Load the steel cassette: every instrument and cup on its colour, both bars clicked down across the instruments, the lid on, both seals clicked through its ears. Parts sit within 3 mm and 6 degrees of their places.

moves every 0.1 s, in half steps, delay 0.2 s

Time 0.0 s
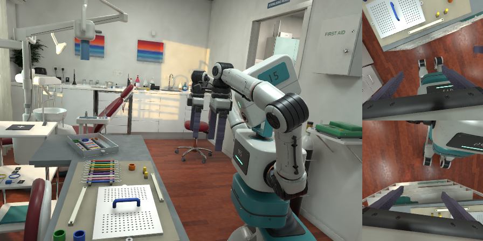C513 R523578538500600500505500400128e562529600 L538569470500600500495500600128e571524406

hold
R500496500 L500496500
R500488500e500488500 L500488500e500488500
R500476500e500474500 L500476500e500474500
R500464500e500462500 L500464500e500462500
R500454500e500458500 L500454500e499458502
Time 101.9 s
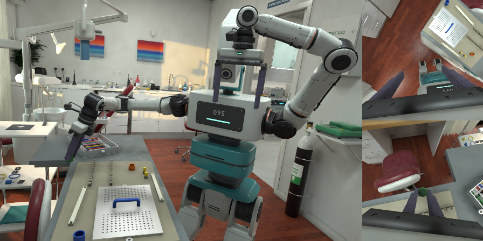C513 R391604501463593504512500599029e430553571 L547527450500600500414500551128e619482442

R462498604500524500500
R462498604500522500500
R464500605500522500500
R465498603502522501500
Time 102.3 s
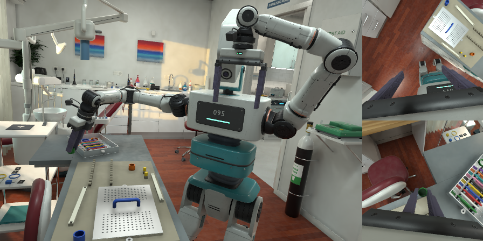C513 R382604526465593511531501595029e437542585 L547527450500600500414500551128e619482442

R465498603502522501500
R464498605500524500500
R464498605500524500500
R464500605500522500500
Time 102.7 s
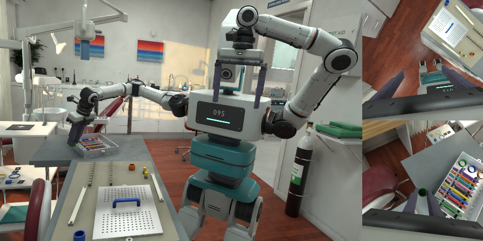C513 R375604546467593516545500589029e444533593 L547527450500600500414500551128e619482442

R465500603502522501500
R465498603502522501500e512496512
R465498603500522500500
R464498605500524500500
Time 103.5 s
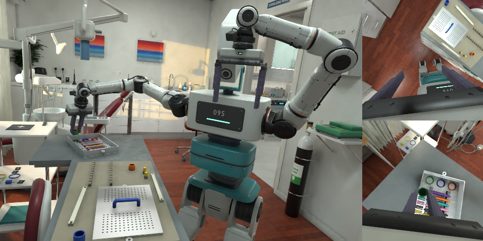C513 R360604592475593526573500569029e447531597 L547527450500600500414500551128e619482442

R485530544502510501500
R492528516
R498518503
R500510500
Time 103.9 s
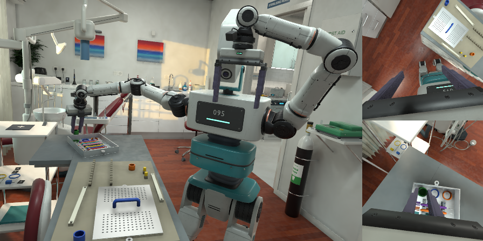C513 R356610602477593529578500562029e445534594 L547527450500600500414500551128e619482442

hold
R501502498
hold
hold
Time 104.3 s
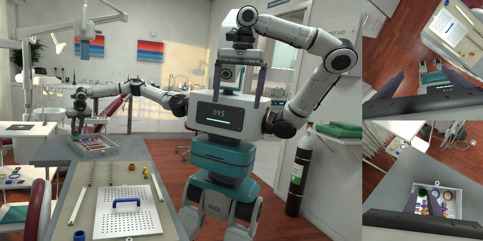C513 R356611602477593529578500563029e445534594 L547527450500600500414500551128e619482442

R501510498
R500522496
R499532497
R500536500
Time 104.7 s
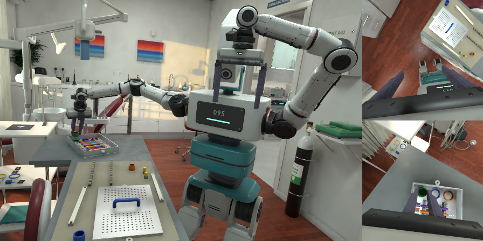C513 R356614602477593529578500563029e444534594 L547527450500600500414500551128e619482442

R500528500
R500518500
R500510500
R501508498500500500510
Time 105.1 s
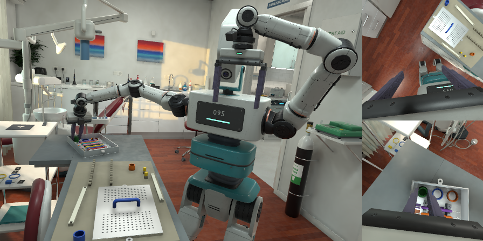C513 R356619602477593529578500563029e443536593 L547527450500600500414500551128e619482442

R501504498500500500506
hold
hold
hold
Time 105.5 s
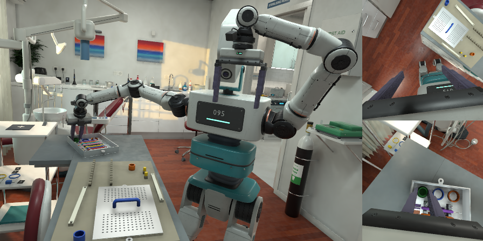C513 R356620602476593529578500563039e443536593 L547527450500600500414500551128e619482442

hold
hold
hold
R500484500
R501464498
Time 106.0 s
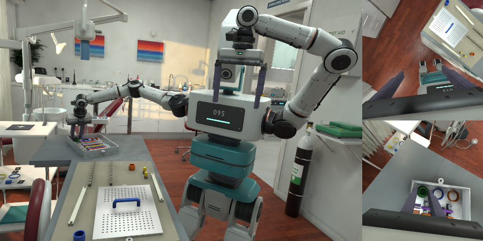C513 R356620602477593529578500563035e443536593 L547527450500600500414500551128e619482442

R508440484500496500500e514488516
R516430463501490498500
R525450433499484497500
R536482410499478497500
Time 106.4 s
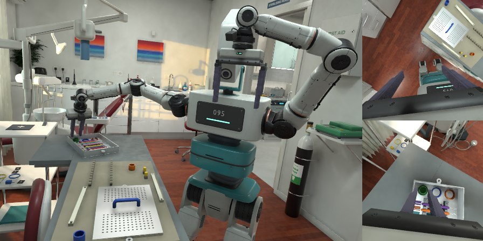C513 R358607596475593528575500566035e446533596 L547527450500600500414500551128e619482442

R541498398500474496500
R540500396500472496507
R540500396499474497500
R542502397499474497500
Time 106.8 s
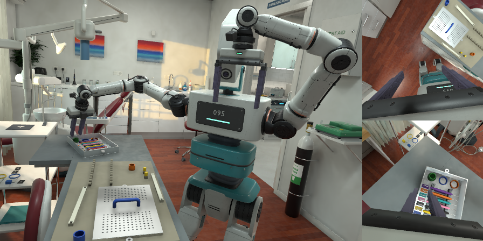C513 R367606574472593523560498580035e448530597 L547527450500600500414500551128e619482442

R543502395499474495500
R541500394499474495500
R540500396499474495500e476528481
R542500397500474496500
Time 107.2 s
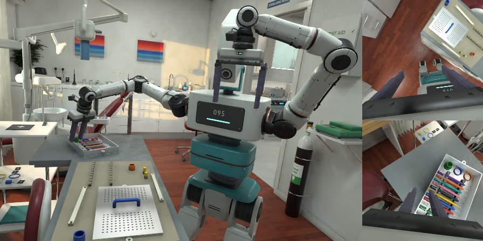C513 R375606554471594518546497589042e446531595 L547527450500600500414500551128e619482442

R540500396499472497500
R542502397499472497500
R542500397499474497500
R542500397500474496500
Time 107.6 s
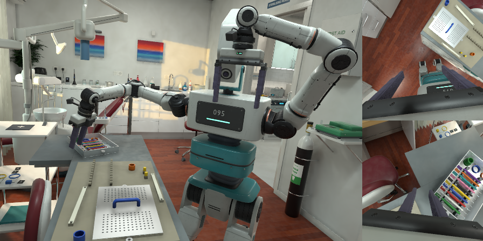C513 R384606531470595512526496596042e440538589 L547527450500600500414500551128e619482442

R543500395500474496500
R543500395499474497500
R542500397499474497500
R542500397499474497500
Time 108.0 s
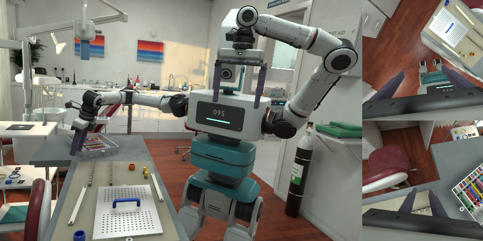C513 R393605508470595507507495600042e432550576 L547527450500600500414500551128e619482442

R542500397500474496500
R542500397499474497500
R542500397499474497500e491524415
R542500397499474497500
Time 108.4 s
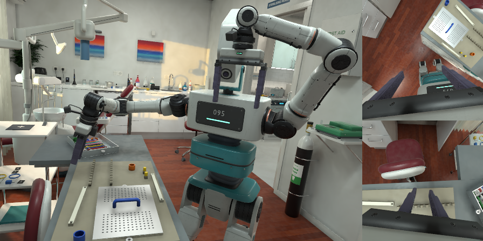C513 R404605483472596500485495599042e428560557 L547527450500600500414500551128e619482442

R543498395499474497500
R545500396499472497500e504504416
R544500398499472497500e508494418
R542498397498474496500e513494417
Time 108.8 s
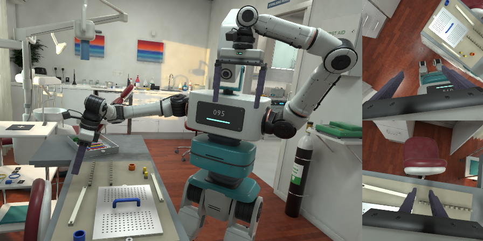C513 R412605463475597496467495594042e428563537 L547527450500600500414500551128e619482442

R543498395498474496500
R544500398499474497500
R544500398498474499500
R544498398498474499500
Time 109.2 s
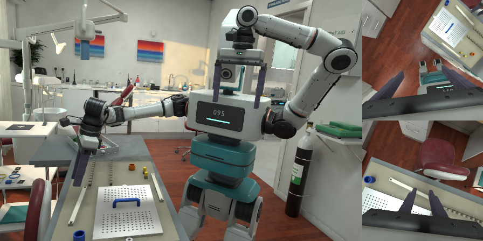C513 R422605438479597491447496585042e432562518 L547527450500600500414500551128e619482442

R544498398499472497500
R543498395498472496500
R543498395497474498500
R543502400498474499500
